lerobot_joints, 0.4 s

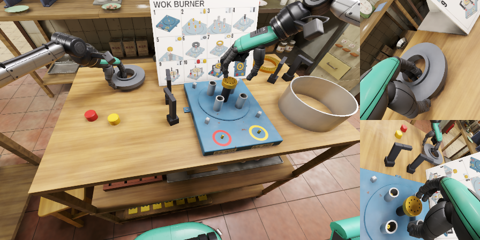R joints 104 70 -88 97 115 -67 -41, 518 -266 147, 0 -1 -100, 43 90 -1, 54, tips 15 13 124, 24 81 125, 6 82 125, -10 41 66, -22 39 59. L joints 86 32 -82 66 77 -50 4, 687 135 29, 1 -1 -100, -87 49 -1, 38, tips 15 -21 124, 24 -74 126, 7 -75 126, -9 -40 59, -21 -40 53. Torso joints 221. Base. Head -10 42. Camera 147 -14 424, 61 -13 -78, -17 -99 3
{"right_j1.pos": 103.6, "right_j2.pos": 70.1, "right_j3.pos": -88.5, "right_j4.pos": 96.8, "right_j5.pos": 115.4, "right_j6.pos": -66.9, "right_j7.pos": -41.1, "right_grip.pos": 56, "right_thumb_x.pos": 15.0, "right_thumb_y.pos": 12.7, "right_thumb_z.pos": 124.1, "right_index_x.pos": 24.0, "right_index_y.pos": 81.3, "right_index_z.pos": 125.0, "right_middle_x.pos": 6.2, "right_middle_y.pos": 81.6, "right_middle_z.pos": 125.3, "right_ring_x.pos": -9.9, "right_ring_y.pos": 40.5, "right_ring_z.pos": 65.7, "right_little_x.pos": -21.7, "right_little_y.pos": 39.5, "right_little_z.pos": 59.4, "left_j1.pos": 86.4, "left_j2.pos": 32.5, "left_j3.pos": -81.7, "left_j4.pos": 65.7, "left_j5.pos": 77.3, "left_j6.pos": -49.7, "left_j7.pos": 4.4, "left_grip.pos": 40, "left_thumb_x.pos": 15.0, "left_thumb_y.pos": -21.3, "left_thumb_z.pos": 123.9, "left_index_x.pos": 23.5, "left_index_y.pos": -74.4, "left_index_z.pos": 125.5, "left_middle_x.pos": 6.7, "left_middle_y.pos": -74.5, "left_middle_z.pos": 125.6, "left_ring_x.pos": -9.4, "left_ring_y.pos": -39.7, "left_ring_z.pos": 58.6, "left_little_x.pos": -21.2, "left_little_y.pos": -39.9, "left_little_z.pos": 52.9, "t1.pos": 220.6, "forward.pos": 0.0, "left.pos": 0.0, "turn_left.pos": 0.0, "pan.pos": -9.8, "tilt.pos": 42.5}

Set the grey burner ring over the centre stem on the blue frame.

{"right_j1.pos": 103.7, "right_j2.pos": 70.2, "right_j3.pos": -88.5, "right_j4.pos": 97.1, "right_j5.pos": 115.2, "right_j6.pos": -66.9, "right_j7.pos": -40.9, "right_grip.pos": 56, "right_thumb_x.pos": 15.2, "right_thumb_y.pos": 12.7, "right_thumb_z.pos": 124.1, "right_index_x.pos": 23.9, "right_index_y.pos": 81.9, "right_index_z.pos": 125.0, "right_middle_x.pos": 6.1, "right_middle_y.pos": 81.9, "right_middle_z.pos": 124.6, "right_ring_x.pos": -9.9, "right_ring_y.pos": 40.4, "right_ring_z.pos": 65.5, "right_little_x.pos": -21.5, "right_little_y.pos": 39.5, "right_little_z.pos": 59.4, "left_j1.pos": 85.0, "left_j2.pos": 42.6, "left_j3.pos": -81.5, "left_j4.pos": 79.1, "left_j5.pos": 75.3, "left_j6.pos": -50.4, "left_j7.pos": 8.7, "left_grip.pos": 24, "left_thumb_x.pos": 16.1, "left_thumb_y.pos": -31.8, "left_thumb_z.pos": 122.0, "left_index_x.pos": 22.6, "left_index_y.pos": -63.8, "left_index_z.pos": 123.6, "left_middle_x.pos": 6.2, "left_middle_y.pos": -64.4, "left_middle_z.pos": 122.9, "left_ring_x.pos": -10.4, "left_ring_y.pos": -41.1, "left_ring_z.pos": 57.0, "left_little_x.pos": -21.2, "left_little_y.pos": -40.9, "left_little_z.pos": 51.2, "t1.pos": 220.6, "forward.pos": 0.1, "left.pos": -0.1, "turn_left.pos": 0.0, "pan.pos": -9.8, "tilt.pos": 42.5}
